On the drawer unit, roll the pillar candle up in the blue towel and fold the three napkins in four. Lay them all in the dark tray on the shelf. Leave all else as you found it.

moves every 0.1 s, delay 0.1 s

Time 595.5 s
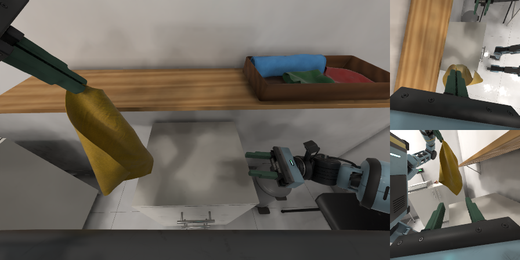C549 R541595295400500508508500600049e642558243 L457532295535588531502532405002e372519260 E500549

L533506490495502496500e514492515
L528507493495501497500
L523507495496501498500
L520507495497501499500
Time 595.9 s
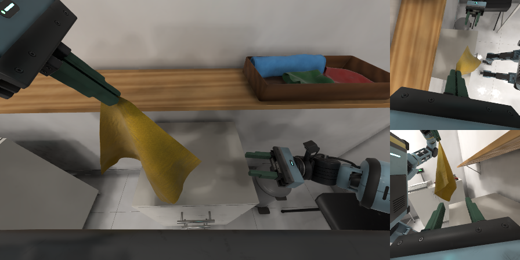C549 R541595295400499508508500600049e642558243 L469535292539589524501526403002e378516266 E500549

L519506495497500499500
L519506495497500499500
L519507496497500499500
L519507496497500499500
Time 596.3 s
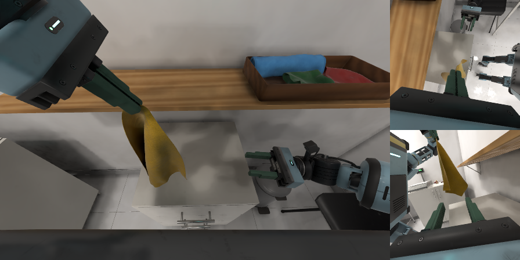C549 R541595295400500508508500600049e642558243 L478538290540589520501522402002e383515272 E500549

L519507495497500499500
L520507495497501499500e513495509
L518507496498501499500
L511503497499500499500
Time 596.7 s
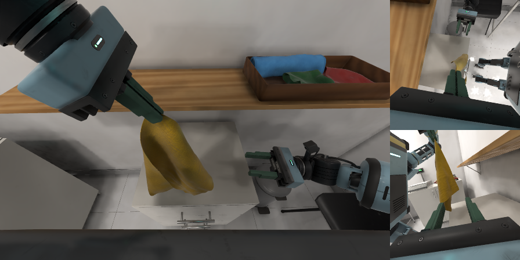C549 R541595296400500508508500600049e642558243 L486541289542589517501518402002e389513276 E500549

hold
L500500500
hold
hold
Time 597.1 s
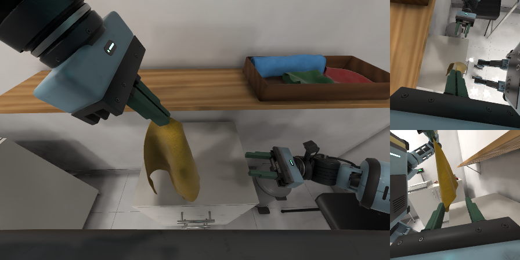C549 R541595296400500508508500600049e642558243 L487542288542589516501518402002e390513276 E500549

hold
hold
hold
hold
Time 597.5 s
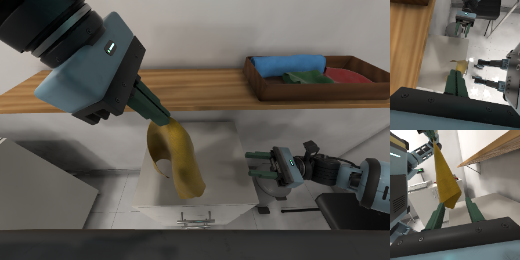C549 R541595296400500508508500600049e642558243 L487542288542589516501518402002e390513276 E500549

hold
hold
hold
hold
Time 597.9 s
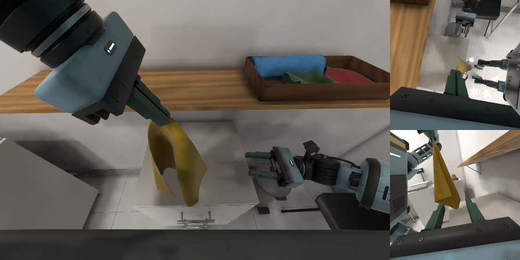C549 R541595296400500508508500600049e642558243 L487542288542589516501518402002e390513276 E500549

hold
hold
hold
hold
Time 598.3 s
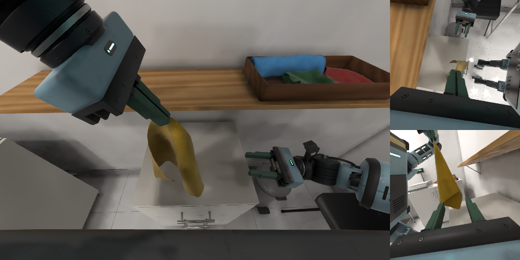C549 R541595296400500508508500600049e642558243 L487542288542589516501518402002e390513276 E500549

hold
hold
hold
hold
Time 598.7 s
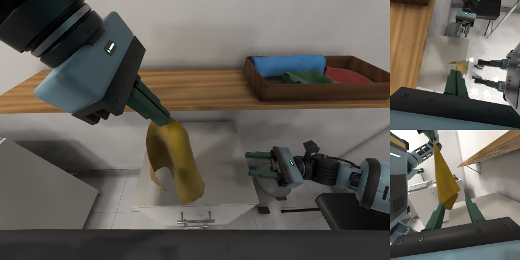C549 R541595296400500508508500600049e642558243 L487542288542589516501518402002e390513276 E500549

hold
hold
hold
hold
